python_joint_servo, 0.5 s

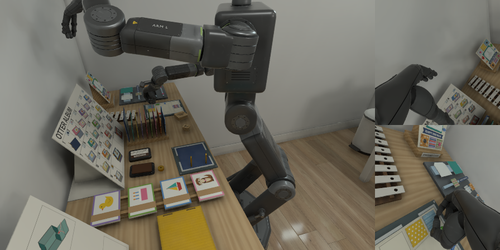R joints 19 37 -38 103 5 -84 76, 453 -290 827, 0 0 -100, 79 -61 0, 1, tips 17 34 106, 18 57 108, 6 43 68, -10 41 60, -21 41 54. L joints 99 11 -66 75 60 -95 55, 562 -6 1268, 1 -5 -100, -100 6 -1, 96, tips 15 12 123, 21 -106 124, 4 -106 125, -13 -107 122, -28 -104 102. Torso joints 384. Base. Camera 41 830 1419, 15 -83 -54, -99 -15 -5
right.servo_j([0.333, 0.652, -0.666, 1.790, 0.086, -1.474, 1.322])
right.gripper.move(0.001)
right.move_thumb(0.017, 0.034, 0.106)
right.move_index(0.018, 0.057, 0.108)
right.move_middle(0.006, 0.043, 0.068)
right.move_ring(-0.010, 0.041, 0.060)
right.move_little(-0.021, 0.041, 0.054)
left.servo_j([1.723, 0.187, -1.147, 1.312, 1.047, -1.653, 0.966])
left.gripper.move(0.096)
left.move_thumb(0.015, 0.012, 0.123)
left.move_index(0.021, -0.106, 0.124)
left.move_middle(0.004, -0.106, 0.125)
left.move_ring(-0.013, -0.107, 0.122)
left.move_little(-0.028, -0.104, 0.102)
torso.move(0.384)
base.move(0.000, 0.000, 0.000)

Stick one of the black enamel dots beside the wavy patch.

right.servo_j([0.336, 0.652, -0.679, 1.779, 0.084, -1.463, 1.333])
right.gripper.move(0.000)
right.move_thumb(0.018, 0.037, 0.105)
right.move_index(0.019, 0.055, 0.107)
right.move_ring(-0.011, 0.042, 0.060)
right.move_little(-0.020, 0.040, 0.055)
